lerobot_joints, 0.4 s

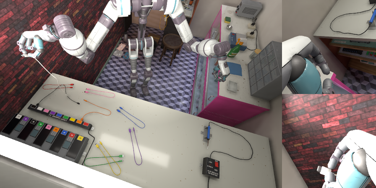R joints 43 42 17 114 -33 -115 85, 502 -752 550, 53 -58 -62, -64 -75 16, 1, tips 24 43 134, 27 73 135, 9 56 79. L joints 24 31 11 113 21 -97 18, 621 482 201, 0 1 -100, -94 -34 -1, 2, tips 24 -42 133, 27 -75 135, 9 -54 93. Torso joints 568. Base. Camera 1146 -322 1102, -48 15 -86, 22 97 5
{"right_j1.pos": 42.5, "right_j2.pos": 41.8, "right_j3.pos": 16.9, "right_j4.pos": 114.3, "right_j5.pos": -32.7, "right_j6.pos": -114.6, "right_j7.pos": 84.9, "right_grip.pos": 1, "right_thumb_x.pos": 24.4, "right_thumb_y.pos": 42.9, "right_thumb_z.pos": 133.5, "right_index_x.pos": 27.2, "right_index_y.pos": 73.3, "right_index_z.pos": 135.1, "right_middle_x.pos": 9.0, "right_middle_y.pos": 55.8, "right_middle_z.pos": 78.9, "left_j1.pos": 23.7, "left_j2.pos": 31.4, "left_j3.pos": 10.5, "left_j4.pos": 112.9, "left_j5.pos": 20.5, "left_j6.pos": -96.8, "left_j7.pos": 17.9, "left_grip.pos": 2, "left_thumb_x.pos": 23.9, "left_thumb_y.pos": -41.7, "left_thumb_z.pos": 132.9, "left_index_x.pos": 26.9, "left_index_y.pos": -74.9, "left_index_z.pos": 135.5, "left_middle_x.pos": 9.0, "left_middle_y.pos": -54.0, "left_middle_z.pos": 92.8, "t1.pos": 567.8, "forward.pos": 0.0, "left.pos": 0.0, "turn_left.pos": 0.0}

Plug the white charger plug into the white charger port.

{"right_j1.pos": 42.0, "right_j2.pos": 41.0, "right_j3.pos": 17.6, "right_j4.pos": 114.5, "right_j5.pos": -33.2, "right_j6.pos": -114.0, "right_j7.pos": 84.8, "right_grip.pos": 0, "right_thumb_x.pos": 25.6, "right_thumb_y.pos": 55.6, "right_thumb_z.pos": 127.4, "right_index_x.pos": 29.0, "right_index_y.pos": 62.8, "right_index_z.pos": 129.5, "right_middle_x.pos": 9.0, "right_middle_y.pos": 55.9, "right_middle_z.pos": 78.7, "left_j1.pos": 23.8, "left_j2.pos": 31.4, "left_j3.pos": 10.5, "left_j4.pos": 113.0, "left_j5.pos": 20.5, "left_j6.pos": -96.9, "left_j7.pos": 18.0, "left_grip.pos": 2, "left_thumb_x.pos": 23.8, "left_thumb_y.pos": -41.5, "left_thumb_z.pos": 132.9, "left_index_x.pos": 26.1, "left_index_y.pos": -74.9, "left_index_z.pos": 134.8, "left_middle_x.pos": 9.0, "left_middle_y.pos": -54.0, "left_middle_z.pos": 93.4, "t1.pos": 567.3, "forward.pos": 0.0, "left.pos": -0.2, "turn_left.pos": 0.0}
